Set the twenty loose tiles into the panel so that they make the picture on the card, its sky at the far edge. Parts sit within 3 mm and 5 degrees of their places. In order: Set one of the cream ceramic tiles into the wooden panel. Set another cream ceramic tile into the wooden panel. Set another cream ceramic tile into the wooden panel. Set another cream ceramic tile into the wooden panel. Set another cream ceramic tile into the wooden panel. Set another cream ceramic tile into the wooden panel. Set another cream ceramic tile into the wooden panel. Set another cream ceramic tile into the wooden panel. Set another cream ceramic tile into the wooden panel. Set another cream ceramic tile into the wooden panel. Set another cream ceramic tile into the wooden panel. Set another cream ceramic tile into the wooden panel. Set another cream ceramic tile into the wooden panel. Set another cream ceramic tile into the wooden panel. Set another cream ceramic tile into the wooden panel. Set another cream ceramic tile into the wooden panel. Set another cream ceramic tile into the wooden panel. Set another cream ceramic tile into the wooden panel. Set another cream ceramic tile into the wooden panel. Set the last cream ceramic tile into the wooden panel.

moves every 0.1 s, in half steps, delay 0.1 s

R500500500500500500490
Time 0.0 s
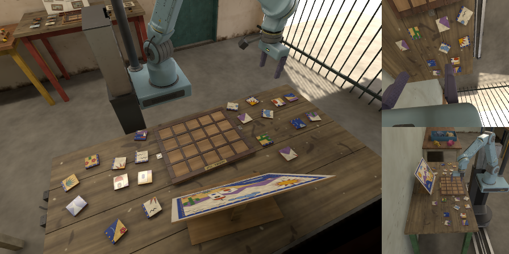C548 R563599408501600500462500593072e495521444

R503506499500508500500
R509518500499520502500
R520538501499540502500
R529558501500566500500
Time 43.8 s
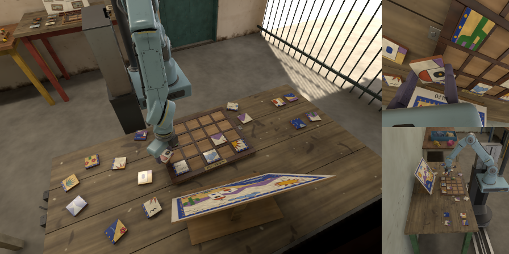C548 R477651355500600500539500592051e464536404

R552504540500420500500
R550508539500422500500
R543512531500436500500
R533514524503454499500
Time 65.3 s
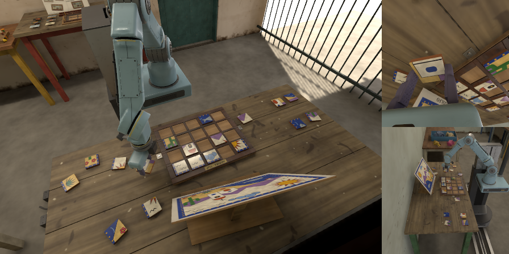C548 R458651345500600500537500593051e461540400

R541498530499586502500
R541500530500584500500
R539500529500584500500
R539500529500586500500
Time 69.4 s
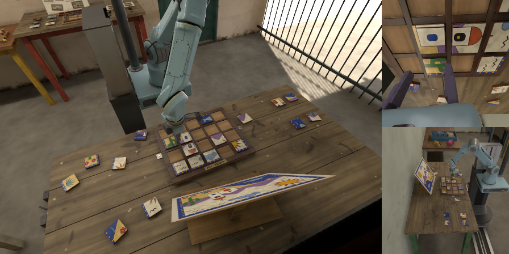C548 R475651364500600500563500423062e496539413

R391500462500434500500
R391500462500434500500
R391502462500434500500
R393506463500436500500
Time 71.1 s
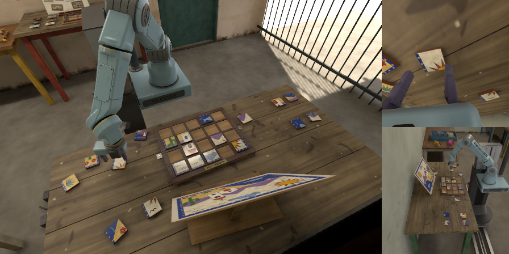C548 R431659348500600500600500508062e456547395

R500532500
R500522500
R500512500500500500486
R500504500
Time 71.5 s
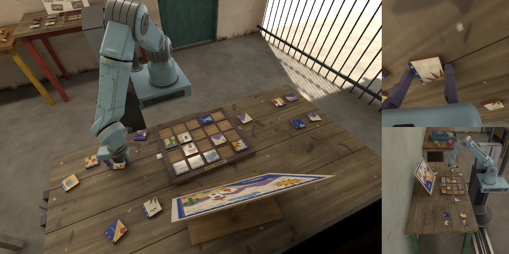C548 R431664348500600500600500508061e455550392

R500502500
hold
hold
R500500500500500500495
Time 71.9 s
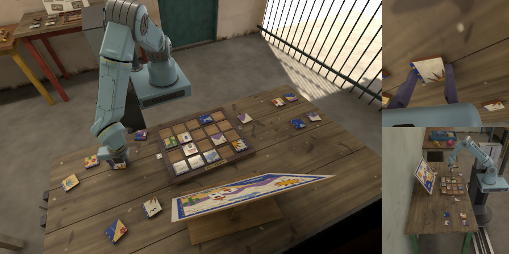C548 R431665348500600500600500508051e455550392

hold
hold
R500484500
R504466500
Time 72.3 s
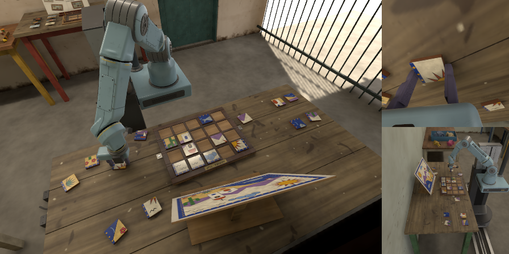C548 R431663348500600500600500508051e455549393

R519454503500490500500
R539454507500478500500
R577458512502456501500
R610466518502438501500
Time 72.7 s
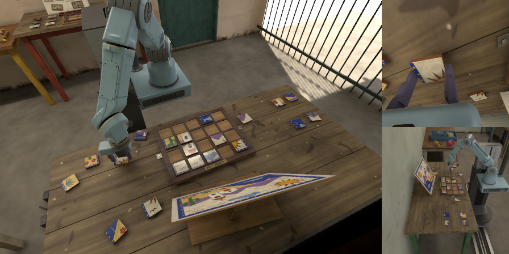C548 R440654350500600500597500526051e461541399

R627480520500430500500
R626494522500430500500
R625500519501430498500
R625500519501430498500
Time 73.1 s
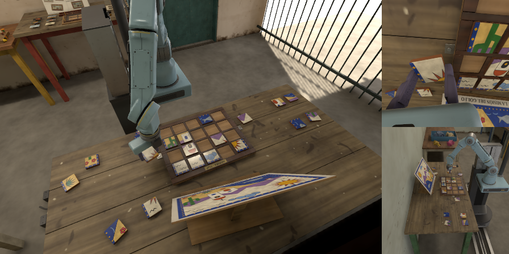C548 R468651354500600500569500572051e471537405

R626500522500430500500
R626500522500430500500
R625500519500430500500
R627502520500430500500
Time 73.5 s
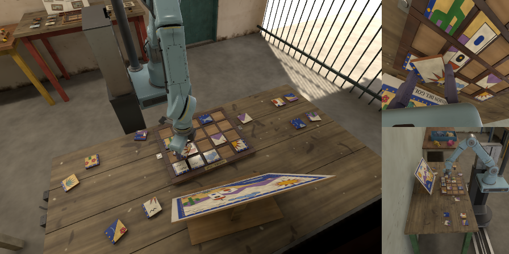C548 R496651359500600500521500598051e482537408

R622506520500432500500
R618508520501434498500
R596512515501448498500
R571514511500460500500
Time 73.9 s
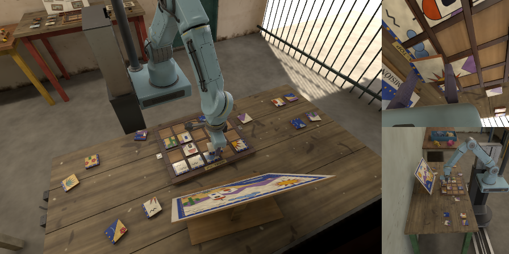C548 R521653363500600500473500596051e492541408

R542510506500476500500
R517506502500490500500
R504502500
hold
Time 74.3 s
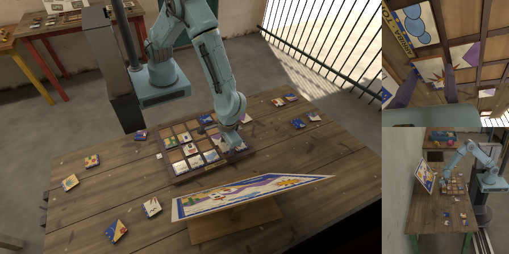C548 R527655364500600500461500592051e495543407

hold
hold
R499512502509502496500
R501522503516502490500
R500522500513500493500
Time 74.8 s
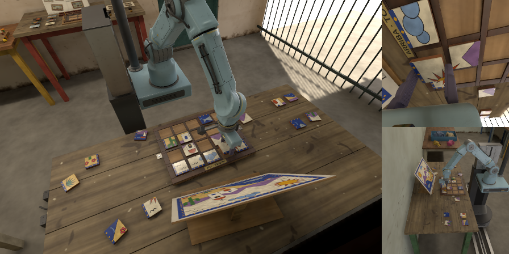C548 R527656364502600504462497593051e493546404

R500516500
R499510497
R496506494
R496508494491500500500
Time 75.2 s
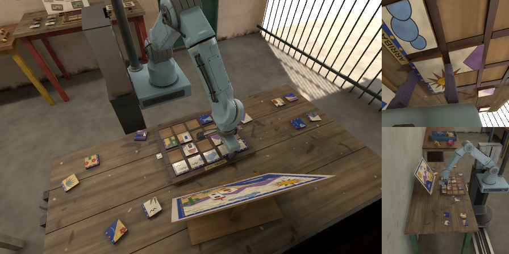C548 R527659364504600508462494592051e492548402

R498508499483500503500
R499506502
R498502504497500501511
hold
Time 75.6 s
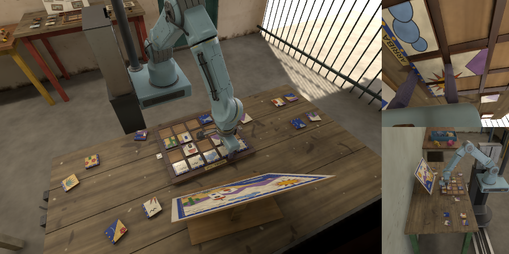C548 R527661363503600501462501592051e495547404

hold
hold
hold
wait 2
R502484501498500504500
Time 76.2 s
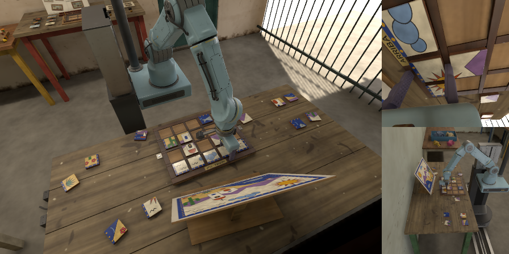C548 R526661364503600501462501592062e495546404

R498466499499500506500
R487456491
R468458479499498502500
R437474470500492500500
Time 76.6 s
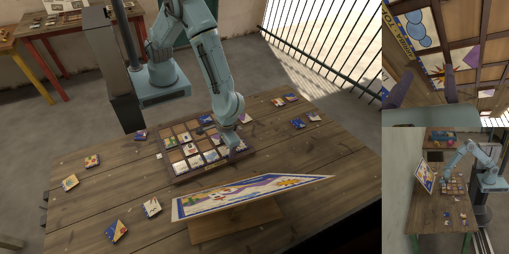C548 R523652362500600500461500592062e492542407

R410492465500490500500
R396500467500490500500
R394500475500490500500
R390500478500492500500
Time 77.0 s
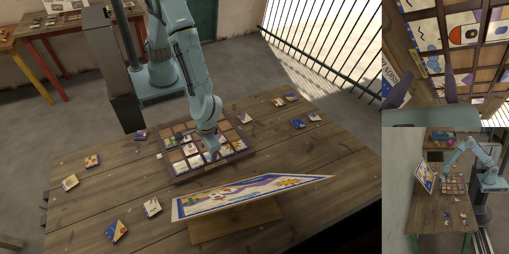C548 R501651355500600500454500589062e478540404

R391502476502492501500
R395500469500492500500
R397500459500492500500
R407500441500494500500
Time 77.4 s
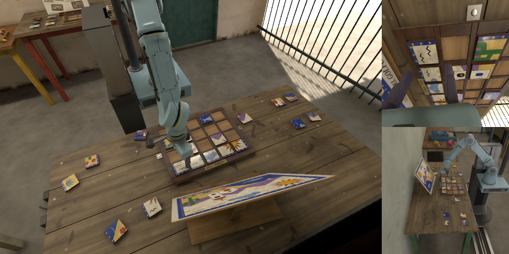C548 R478651348500600500448500586062e463540400

R416502423500494500500
R428506400
R441512382500498500500
R459516382502498501500
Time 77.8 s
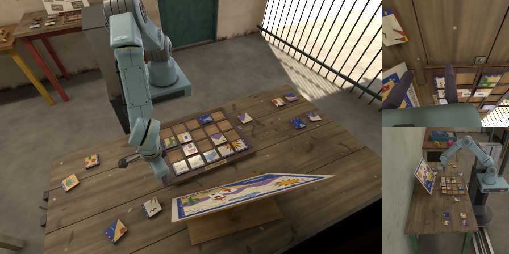C548 R462652327500600500446500584062e453552390

R474516397
R488512431
R496508464
hold
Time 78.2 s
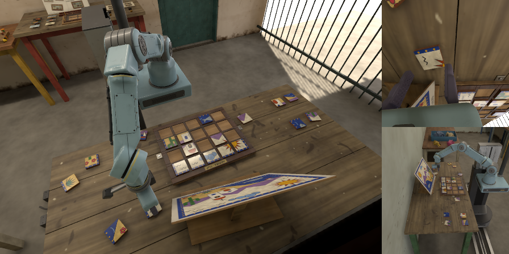C548 R458655311500600501445499584062e452566382

hold
hold
R502518501
R501536503498498499500
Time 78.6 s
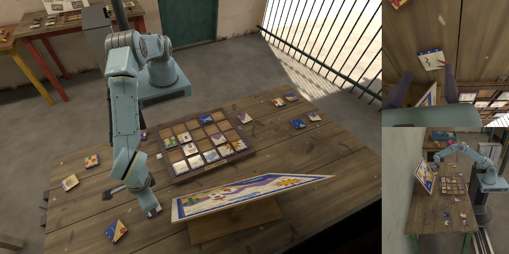C548 R458656311500600500445500584062e452567382

R501540503
R499532502
R500522500
R500512500500500500486
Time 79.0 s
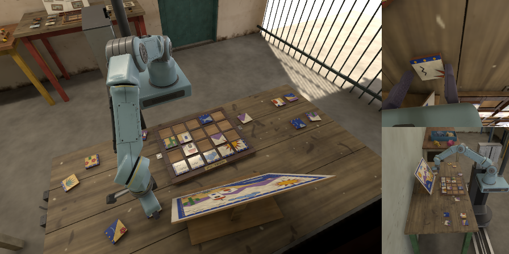C548 R458664311501600500445500583062e452571380

hold
R500502500
hold
hold
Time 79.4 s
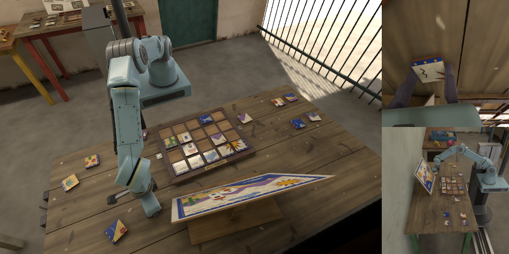C548 R458664311501600500444501583051e452571380

hold
R499484502499500502495
R501466503499502502500
R508452515500512500500
R515454532501526498500
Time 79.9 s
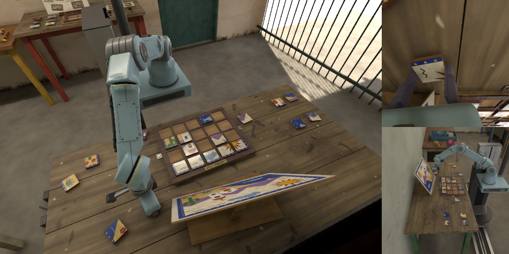C548 R458659312500600499446500584051e453566382

R531458558500548500500
R547468580500570500500
R554482584500578500500
R555494577500578500500
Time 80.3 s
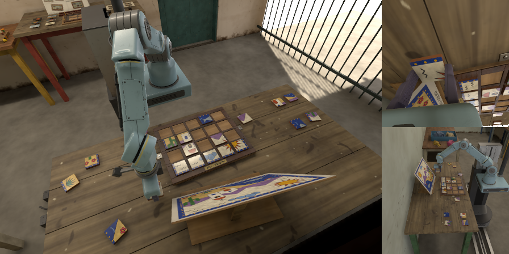C548 R466651326500600499485501599051e461550392

R561500569500578500500
R565498562500580500500
R568498555500580500500
R568500551500578500500
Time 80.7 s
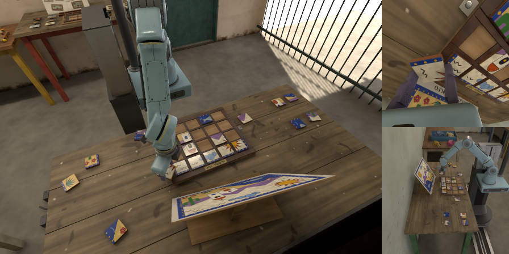C548 R479651341500600499545500589051e476543400

R571500545500580500500
R574500540500580500500
R573500537502578501500
R574500536500578500500
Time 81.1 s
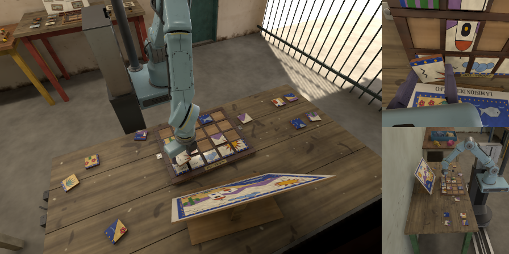C548 R495651350500600499588500547051e492542408

R575500534500578500500
R576500532500578500500
R577500530500580500500
R576500532500580500500
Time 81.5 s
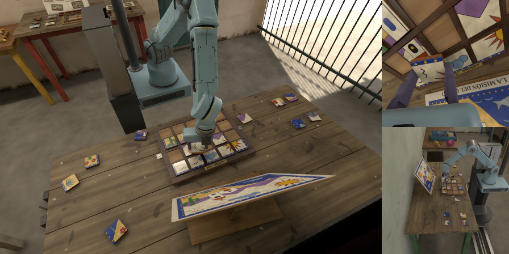C548 R512651358500600500599500488051e509544417

R575500534498578499500
R574500536498578499500
R573504537500578500500
R569510537500574500500
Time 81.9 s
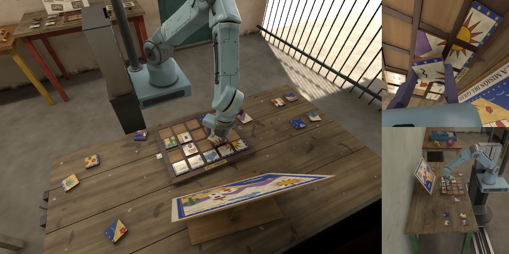C548 R528651365500600500575500433051e524548428

R555514533500560500500
R538514526498546499500
R521512515498528499500
R510506507500512500500
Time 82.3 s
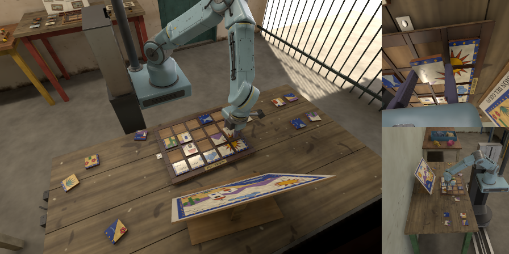C548 R539654372500600499541499409051e532553436

R502502501
hold
hold
R498510499490500502500
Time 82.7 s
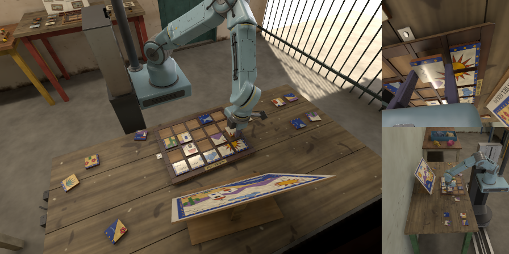C548 R540655372500600500538500408051e533554436

R497518496482500504500
R498520499487500504500
R500516500
R503510504
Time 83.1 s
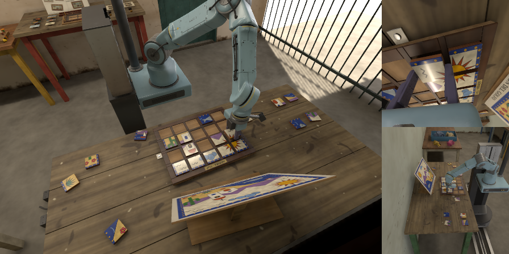C548 R540659372497600491538492408051e536556439

R503506508502500501500
R502506505509500500500
R502508501517500497500
R501506498
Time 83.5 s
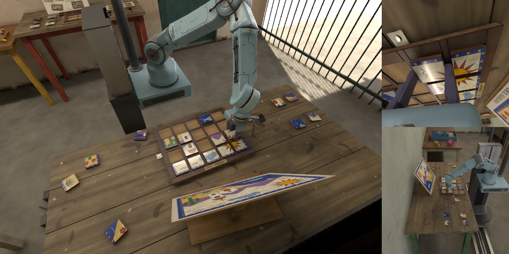C548 R540660372498600497538498407051e535557436

R501504498505500498511
hold
R500502500500500500500
hold
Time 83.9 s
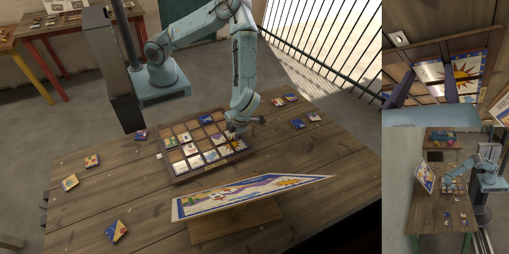C548 R540661372498600499538500407062e535557435

R500500500
hold
hold
R501482498501500498500
R502464501502500496500
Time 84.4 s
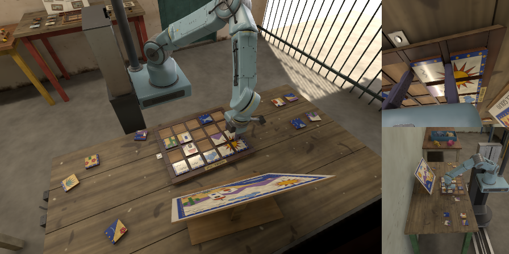C548 R540659372499600499538500407062e534556435

R508456511
R519460528501498498500
R539476551500494500500
R553492572500492500500
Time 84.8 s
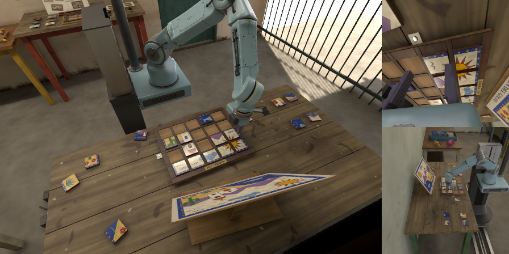C548 R545651378500600500540500408062e533551442

R560504580500492500500
R555512577500492500500
R548516565500492500500
R534516547
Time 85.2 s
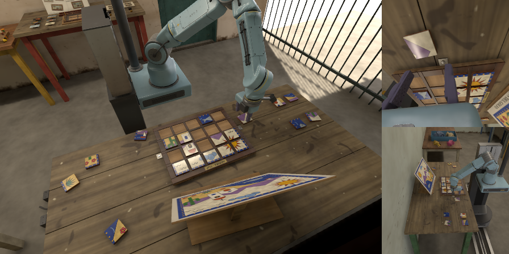C548 R557653395500600500545500411062e537551455

R519510525500498500500
R510506512500498500500
hold
hold
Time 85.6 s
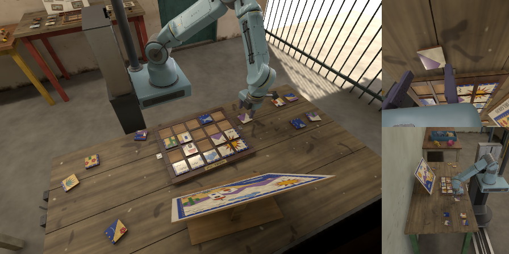C548 R560655398500600500546500411062e538552457

hold
R498520499
R497540496500502500500
R497544496
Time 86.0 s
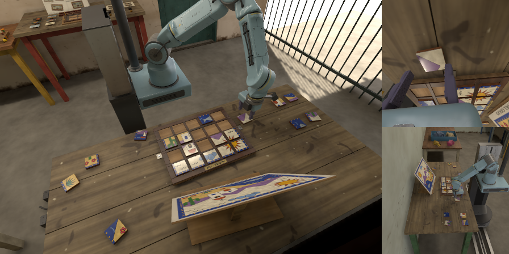C548 R559659398500600500546500411062e540554456

R498534499
R500522500
R500512500500500500486
R500504500
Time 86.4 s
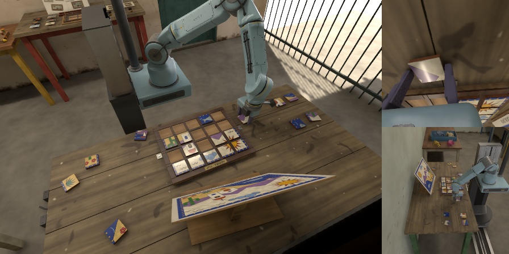C548 R559665398500600500545500411062e542557454

hold
hold
hold
hold
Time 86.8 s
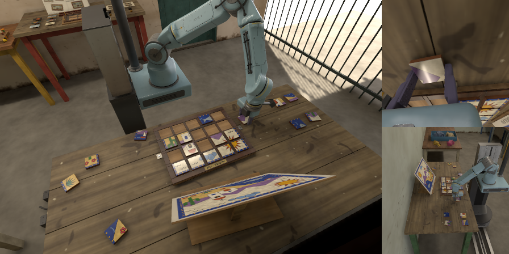C548 R559665398500600500545500411051e542557454

R500482500500500500495
R496464498
R487456491
R473456477
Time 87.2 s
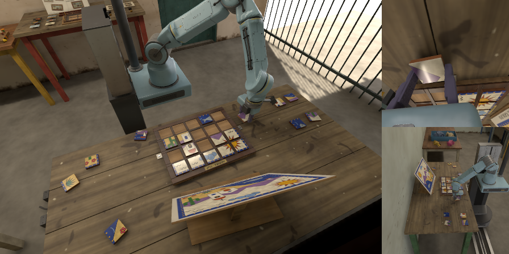C548 R558659397500600500546500411051e539553455

R444456456502504501500
R419464438
R410480429500504500500
R408494429500506500500
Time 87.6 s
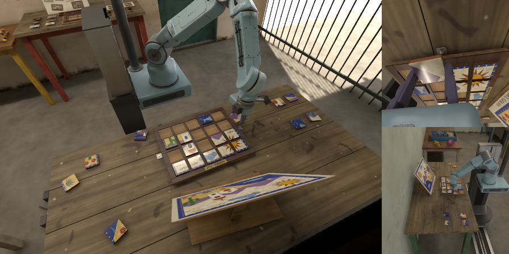C548 R542651385500600500543500410051e532547446

R410500429
R410500429500504500500
R411504432500504500500
R415510434500504500500
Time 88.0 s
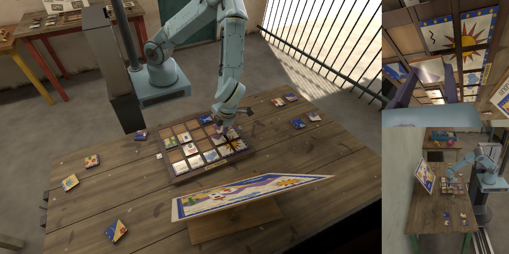C548 R523652370500600500540500409051e524547431

R429514446500504500500
R450516461
R473512477499502502500
R486506488
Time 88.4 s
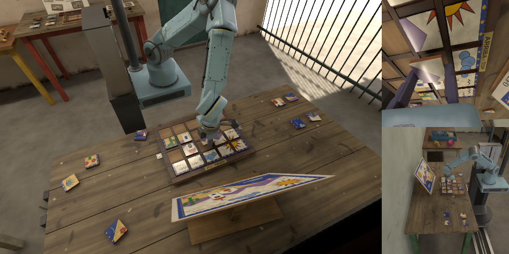C548 R511655361500600500538500408051e519550421

hold
hold
hold
R500512500489500503500
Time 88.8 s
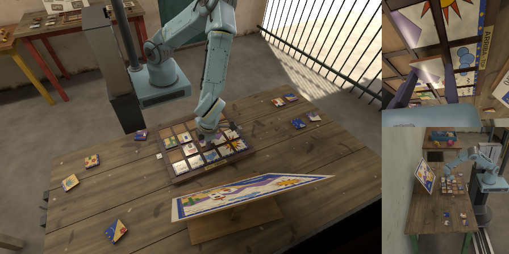C548 R510655360500600499538499408051e519550421

R499522497479500505500
R501520498485500503500
R500514500
R503508504
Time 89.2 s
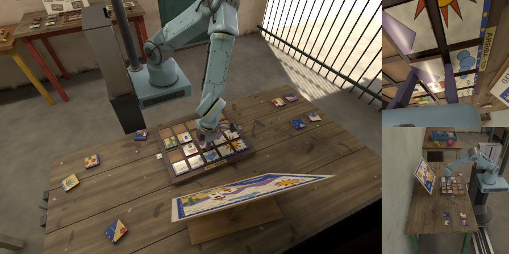C548 R510659360497599490538492408051e522551422

R504502506
R502504505507500499500
R501508503517502497500
R503506499
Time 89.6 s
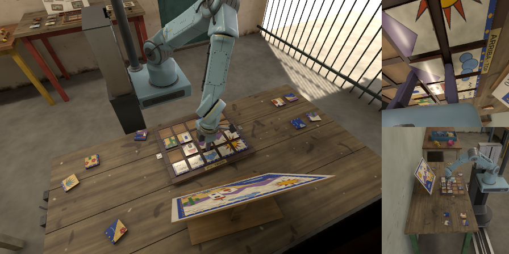C548 R510660360498600496538497407051e522553420

R504504497504500500511
hold
hold
hold
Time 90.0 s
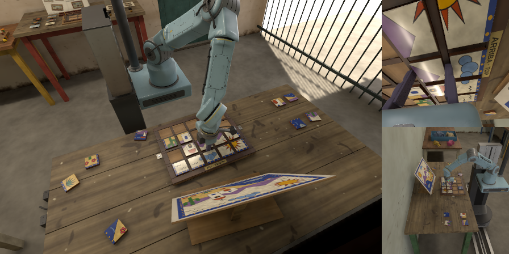C548 R511661360498600498538499408062e522554420

hold
hold
R500482500502500496500
R502464501505498496500
R513456509504494497500
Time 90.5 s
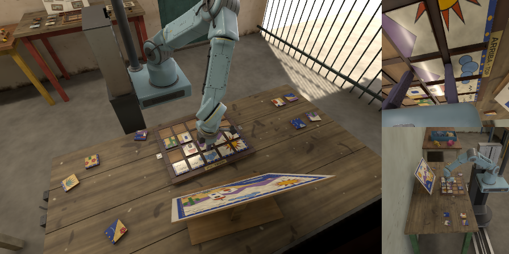C548 R511658360499600499538499408062e520551420

R535460524501488498500
R566476547500476500500
R592492565500464500500
R608500575500458500500
